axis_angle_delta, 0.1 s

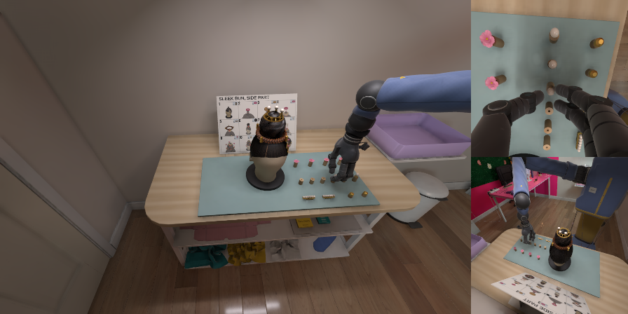R 775 -300 65, -1 0 -100, -96 -26 0, 18, tips 0 -21 176, 15 19 178, -15 19 178. Base. Camera 139 11 658, 73 15 -66, 20 -98 0

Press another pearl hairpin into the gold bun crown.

position: 0.1 0.0 -0.6; rotation: 0.31 -0.93 -0.21 0.1; gripper: 1.8; thumb: 0.0 0.0 0.0; index: 0.0 0.0 0.0; middle: 0.0 0.0 0.0
base: 0.0 0.0 0.0
